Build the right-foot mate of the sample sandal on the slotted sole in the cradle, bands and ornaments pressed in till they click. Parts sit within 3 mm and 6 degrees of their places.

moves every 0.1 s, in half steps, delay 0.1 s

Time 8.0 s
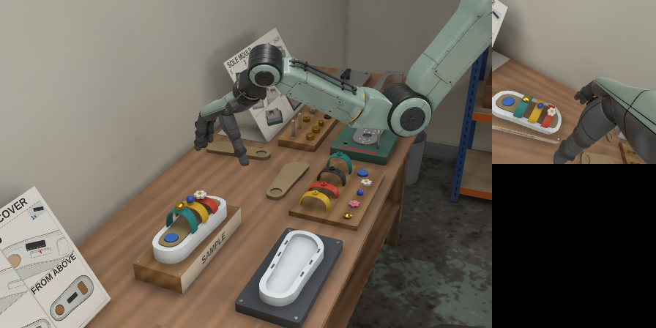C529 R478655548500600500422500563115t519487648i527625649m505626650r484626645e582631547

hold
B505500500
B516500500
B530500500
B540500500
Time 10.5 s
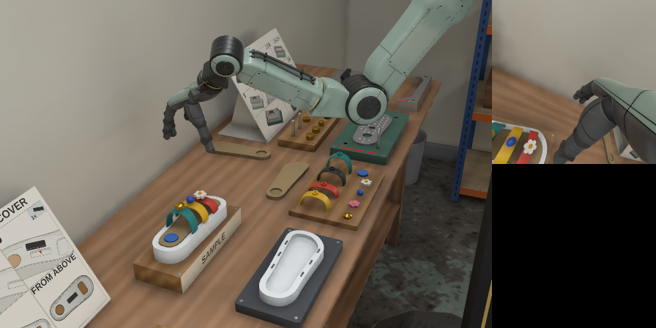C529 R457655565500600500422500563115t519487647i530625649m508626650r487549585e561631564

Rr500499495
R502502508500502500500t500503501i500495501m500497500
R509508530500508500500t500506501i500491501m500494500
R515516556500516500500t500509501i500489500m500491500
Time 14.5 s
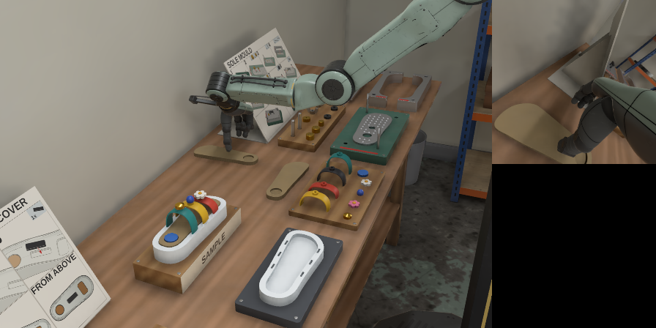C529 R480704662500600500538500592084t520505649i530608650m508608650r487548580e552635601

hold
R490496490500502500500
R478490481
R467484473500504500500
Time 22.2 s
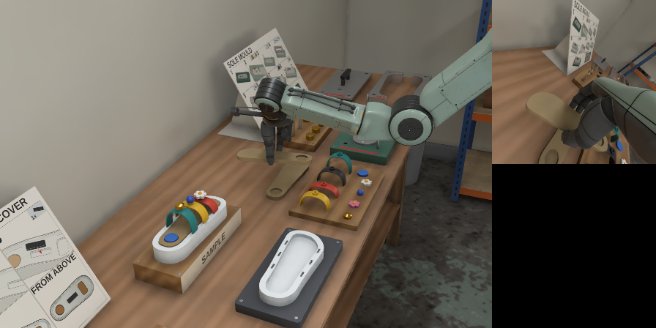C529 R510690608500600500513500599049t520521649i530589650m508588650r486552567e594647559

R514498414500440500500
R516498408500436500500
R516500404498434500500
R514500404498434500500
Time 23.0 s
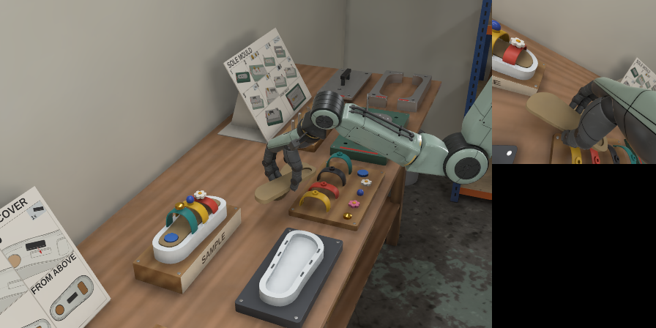C529 R516690566500600500424500564049t520521649i530589650m508588650r486552567e622664546

R506500400498432500500
R504500402498432500500
R502500402498432500500
R502500402498432500500
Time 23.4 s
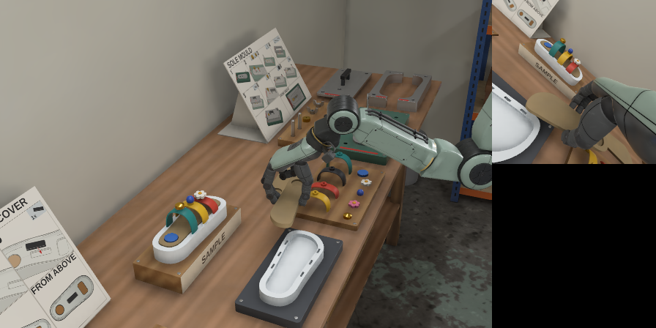C529 R517689545500600501402500518049t520521649i530589650m508588650r486552567e627666544

R500500400496432500500
R500500404496432500500
R500502412498432500500
R498504422498432500500
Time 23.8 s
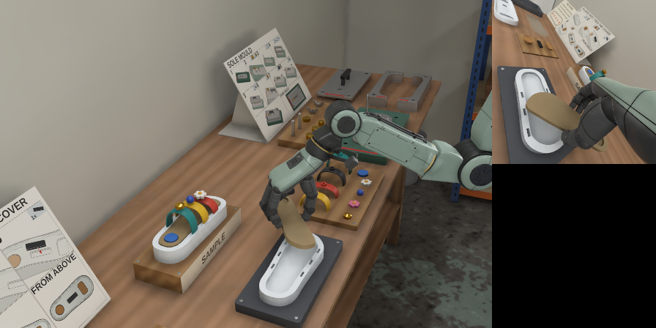C529 R518690524500600501406500466049t520521649i530589650m508588650r486552567e624665543

R499504436496432498500
R499506452496432498500
R499506464498432500500
R499504472498432500500
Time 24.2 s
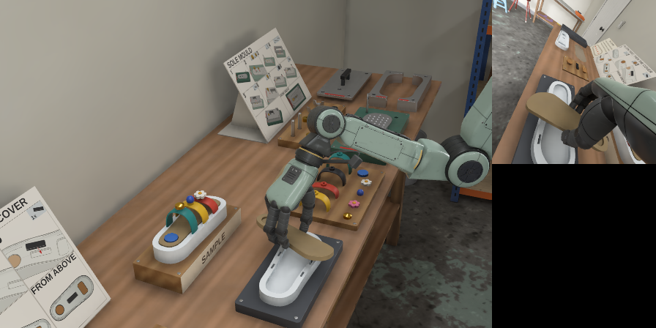C529 R518691512499600501435501424049t520521649i530589650m508588650r486552567e615661542

R500504478498432498500
R498506484498432498500
R498506486498432498500
R500504488498432498500
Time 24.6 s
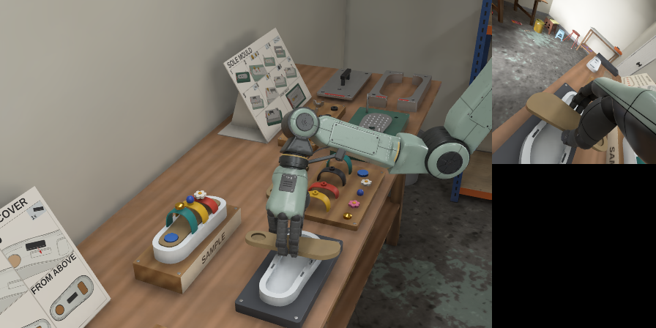C529 R518692508499600501482500402049t520521649i530589650m508588650r486552567e602654542

R500504490500434500500
R500504492500434500500
R500504492500432498500
R498504494500432498500
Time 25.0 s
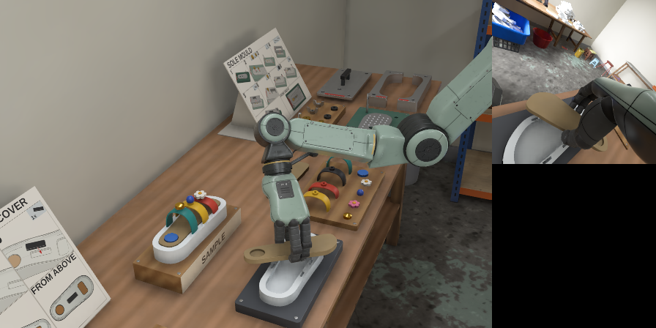C529 R518693506499600500533500406049t520521649i530589650m508588650r486552567e588644539

R498504494500440498500
R498502496500456496500
R500500498498468494500
R500500500498474494500
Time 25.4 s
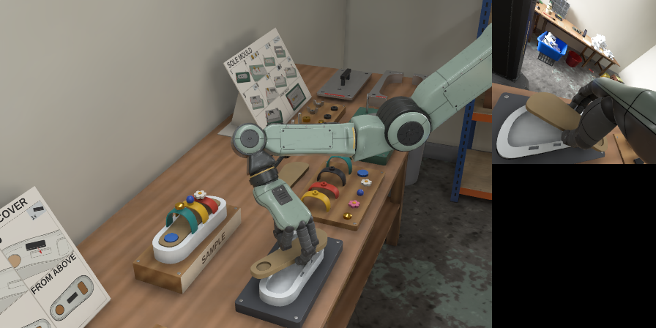C529 R517694505502600499565498424049t520521649i530589650m508588650r486552567e577632535

R498502500500474494500
R500502500500464498500i501496500m499496499
R502502498500446508500
R502502498500450512500
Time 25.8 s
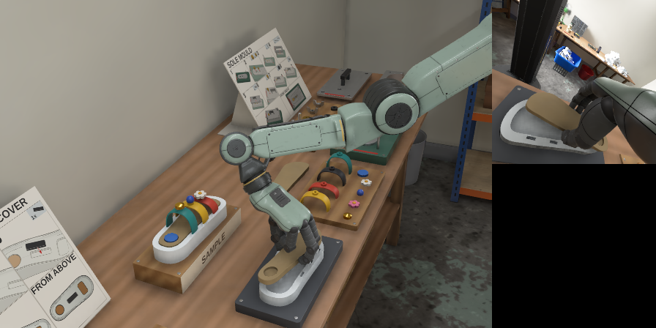C529 R518695505503600499585497447049t520521649i531589650m508588650r486552567e570620531

R502500498502476508500
R502500500502494502500
hold
hold
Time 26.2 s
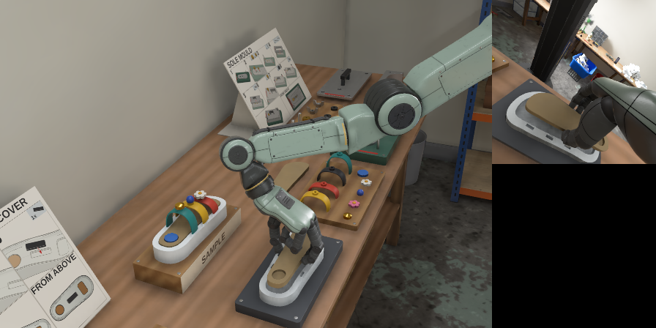C529 R518695505500600500590500457049t520521649i532589650m508588650r486552567e570620529

R500512510496502502500
R502522518492500504500
R502524516494500504500
R500518506
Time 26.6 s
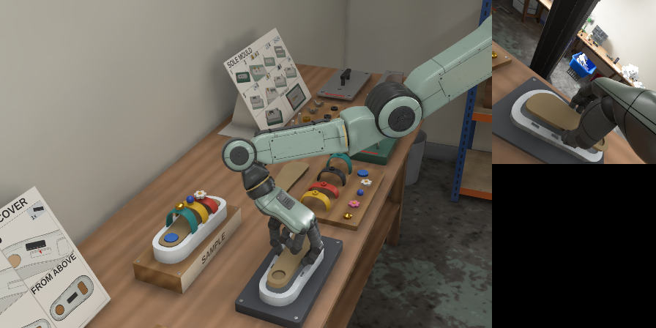C529 R518699507497600496590501457049t520521649i532589650m508588650r486552567e572624531

R500512504
R500502504
R502502504
hold
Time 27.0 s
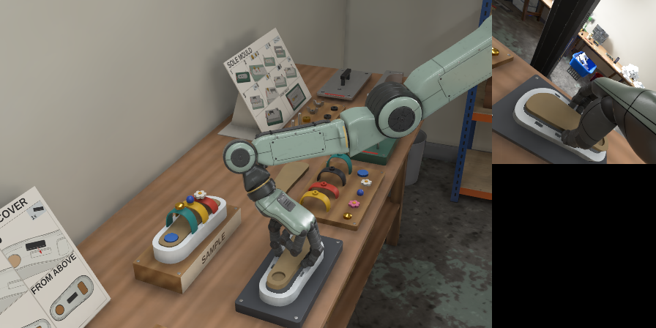C529 R518700508497600496590501457049t520521649i531589650m508588650r486552567e572624532

hold
R500502500
hold
Rt501506499i499497499m500497499
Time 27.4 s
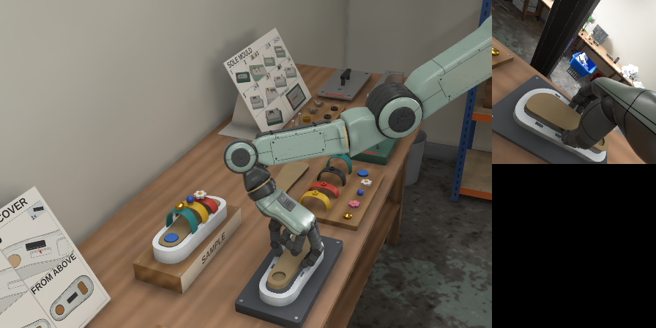C529 R518700508497600496590501457049t519521649i531589650m508588650r486552567e572624532

Rt500502500i500499500m500499500
Rt500499500i500501500m500501500
hold
Ri500501500m500501500
Rt500499500i500502500m500501500
Rt500498500i500504500m500503500
Rt500494500i500509500m500507500r500498504
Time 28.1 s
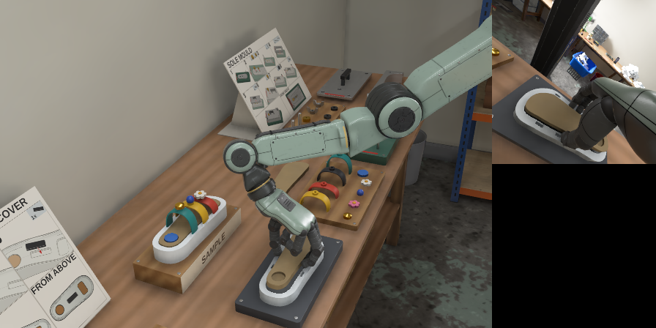C529 R518700508497600496590501457053t519517649i531590650m508590650r486552567e572624532

Rt500492499i500513500m500509500r500498506
Rt500495500r500499506
Rt500499500i500506500m501505500r500499507
Ri500506500r500499506
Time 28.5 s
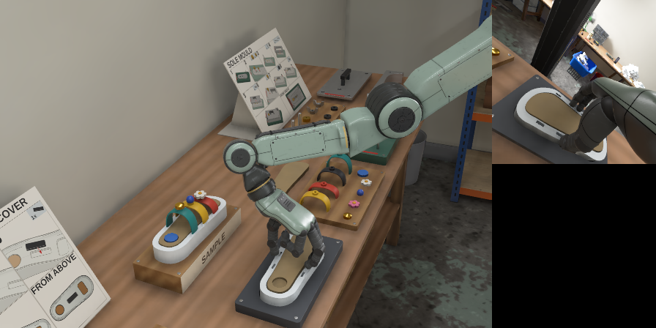C529 R518700508497600496590501457068t519511649i531598650m508598650r486550573e572624532

Rt500502500r500498505
R502490498504500498500m500502500
R502480498510502496500i500507500
R500476496514502496500i500502500m499500500
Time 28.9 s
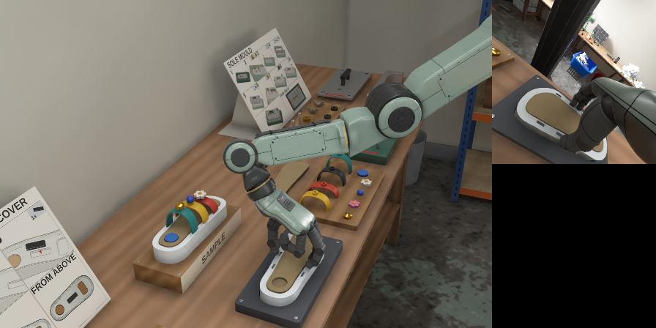C529 R518699508498600498590501457070t519512649i531602650m508601650r486548579e572623531

R500480496516502494500i500497500m500499500
R500488496512502496500
hold
R500498502i500499500
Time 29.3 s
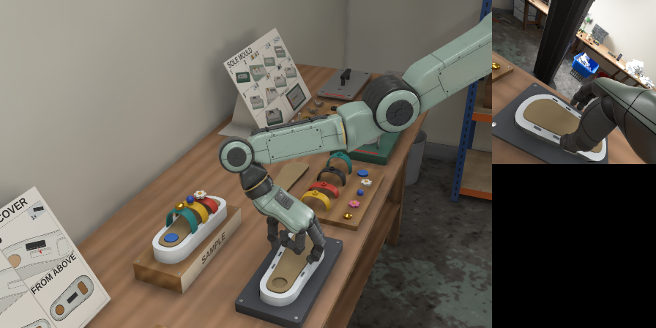C529 R518696508501600508589502455069t519513649i531601650m508600650r486548579e570619528

R500498502
B499500500
B491500500
B479500500
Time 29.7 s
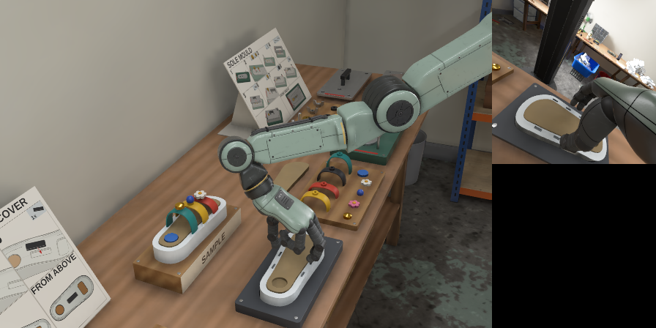C529 R518695508501600508589502455068t519513649i531600650m508600650r486548579e571619527

B471500500
B472500500
B483500500
hold
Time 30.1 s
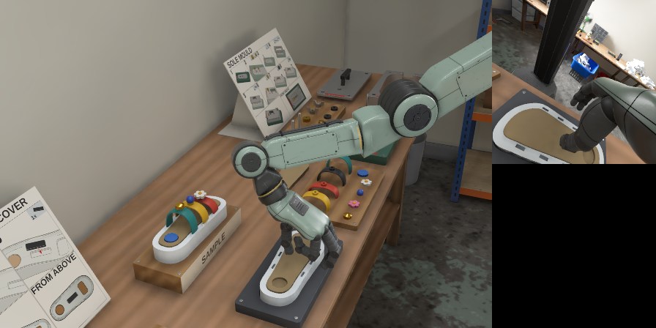C529 R528695500501600508589503455068t519513649i531600650m508600650r486548579e579619520

hold
hold
hold
hold
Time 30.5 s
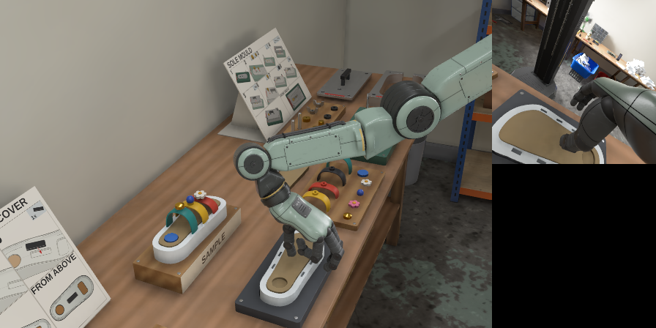C529 R527696501501600507589502455068t519513649i531600650m508600650r486548579e579619521

hold
hold
hold
hold
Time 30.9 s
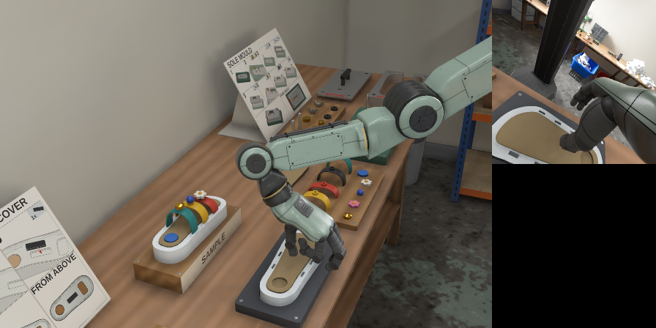C529 R527696500501600508589502455068t519513649i531600650m508600650r486548579e579619521

hold
Rt500499500i499501500m500498500
Rt500493501i497508502m499484495
Rt500484501i493517501m498465476
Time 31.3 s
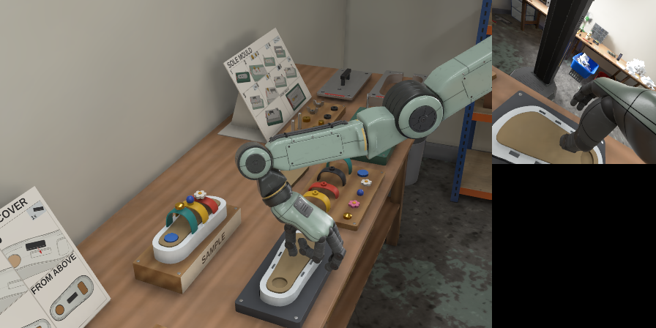C529 R527695500501600508589502455068t519512649i530601650m508599650r486548579e579619521

Rt501480499i492517499m499460455
Rt501482498i493515497m501471454
Ri495509498m501488467
Rt500495499
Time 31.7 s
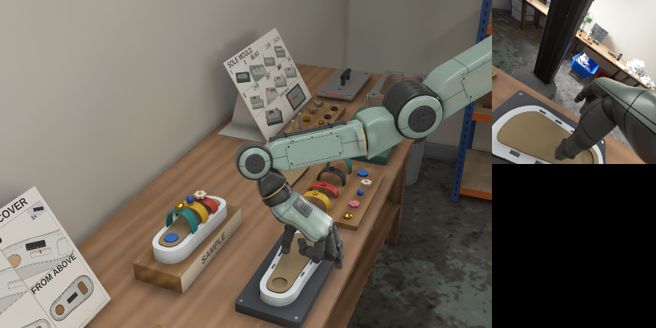C529 R527695500501600508589502455080t520489648i521623649m507554600r486548579e579619521

Rm500499493
hold
Rt500501500i500499500m500500499
R500500500506522498500t500504501i500496501
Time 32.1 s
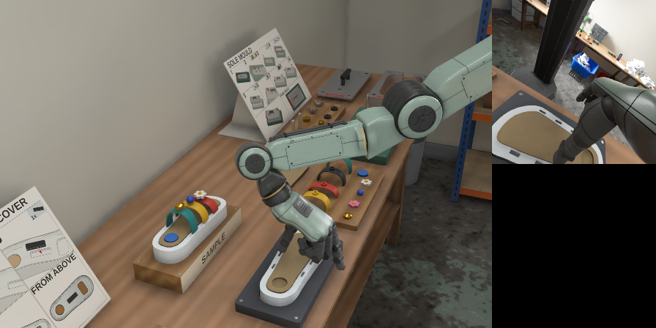C529 R527695500501600508589502455082t520487647i519623649m508552590r486548579e579619521

R500500502514552496500t500507501i500493501
R500500506508558498500t500509501i500494500
R504502508496546504500t500510501i500494499
R504502508488538506500t500510500
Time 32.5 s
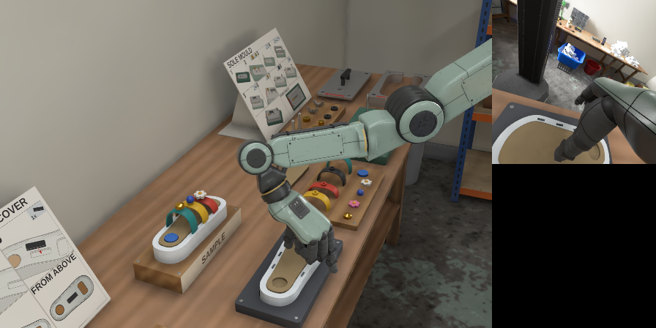C529 R527695501506599512570504428066t520496649i520610652m507552590r486548579e585629526

R504500508488542506500t500511500
R504500510494554504500t500510500i500498499
R506502510498564502500t500508497i500494500
R506502512498566502500t500509490i500491495
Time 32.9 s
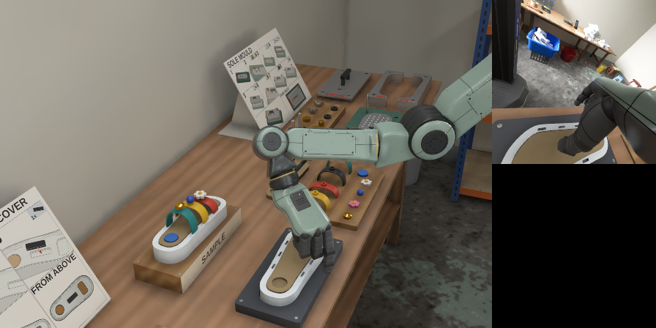C529 R528695503505600505538502408052t520509649i520607650m507552590r486548579e596643533

R506500514498566502500t501510484i500490490
R506500516498566502500t502509483i501491485
R508502520498566502500t501505490i502492485
R513502526500566502500t501505495i501496492
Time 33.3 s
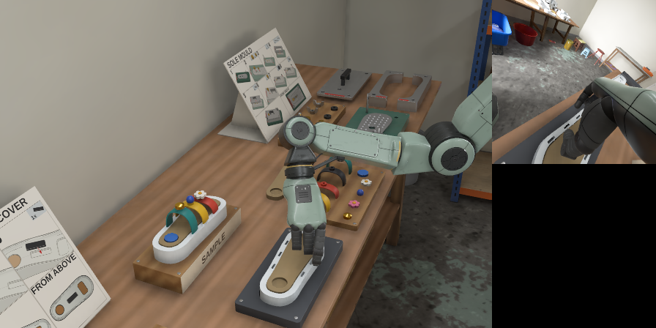C529 R529695506505600501488501401032t522522631i521593637m507552590r486548579e612655537

R517500538500566502500i501496496
R525500555500566502500t500502499i500500501m500500499
R534500577500566502500t500503499i500498500m500500497r500501498
R540500597500564502500t500499500i500499499m501500500r500500501
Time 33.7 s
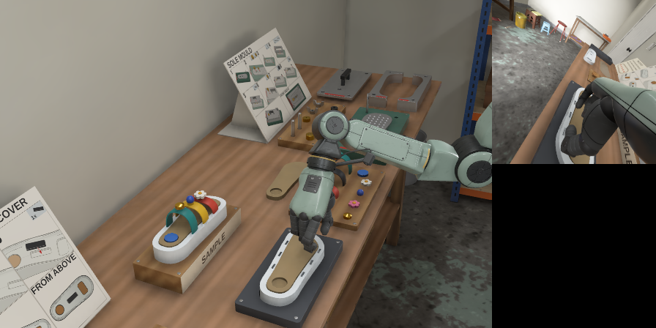C529 R534695516504600498441501419026t522525629i522589632m507552589r486548579e630664540

R544500609502564500500t500501500i500501500m500500501r500500501
R549502611502562500500t500502500i500499500m500500499r500500499
R549502611502562500500t500500501i500499499m500500501r501500500
R547502613504562500500t500499500r500500501
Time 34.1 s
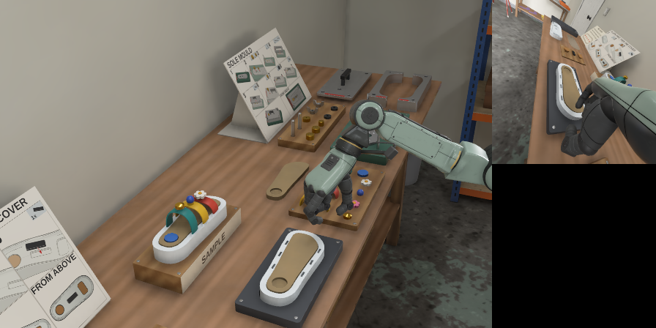C529 R544695539501600496410500457024t522527628i522588631m508552588r486548579e648669541

R547500613504562498500
R547500611504562498500
R547502611504560498500
R547502613504562498500
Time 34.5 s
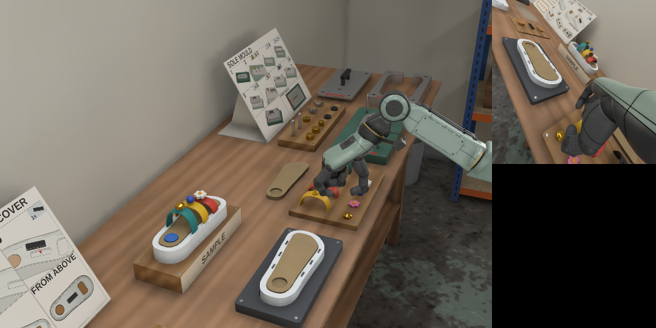C529 R554694564500600497400500504025t522526628i522587630m508552590r486548580e659670540

R549500613504562498500
R547500613504562498500
R547502611504562498500
R547502613504562498500
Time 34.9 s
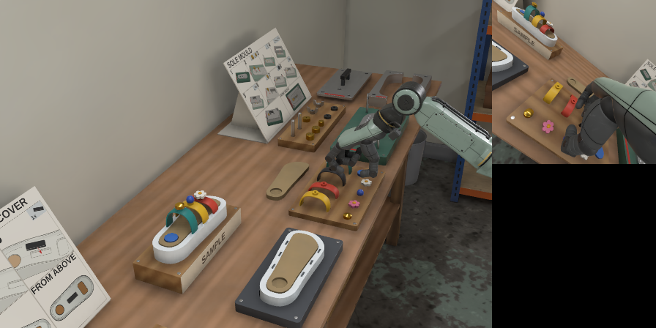C529 R564694589499600497413500549025t522526628i522587630m508552590r486548580e662670540

R544510607504560496500
R540526597504556496500
R530540575504542496500
R517548544504520496500
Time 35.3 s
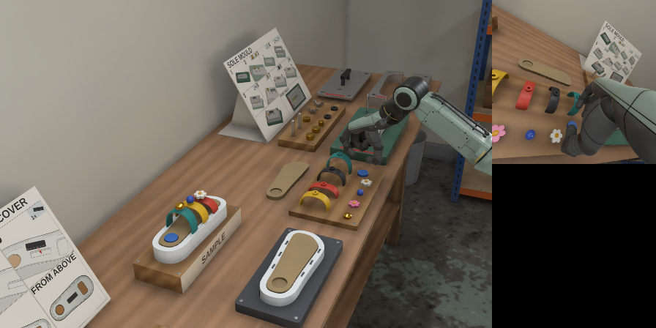C529 R573698611499600498442500581025t522526628i522587630m508552590r486548580e660670542

R508540520
R502522506
hold
hold
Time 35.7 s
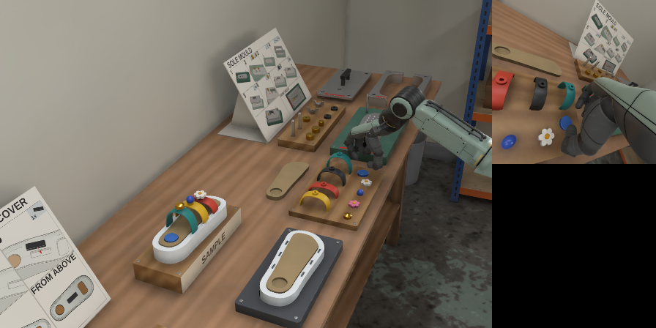C529 R575704615500600500446500584025t522526628i522587630m508552590r486548580e661670541

R502522498
R504542494
R504542494
R502532498
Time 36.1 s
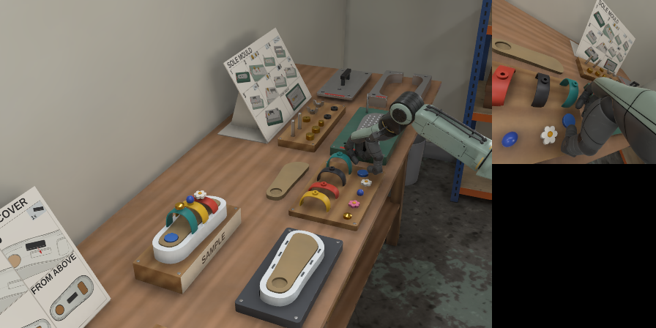C529 R575710614500600500446500584025t522526628i522587630m508552590r486548580e663670540

R500518500
hold
R500502500i500500501
hold
Rt500501500i500499501
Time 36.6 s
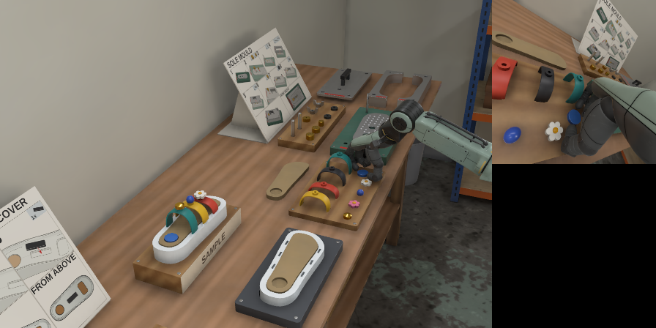C529 R575713614500600500446500584024t522526628i522587630m508552590r486548580e663670540

Rt500505500i500496500
Ri500495500
hold
Rt500502500i500496500
Ri500496501
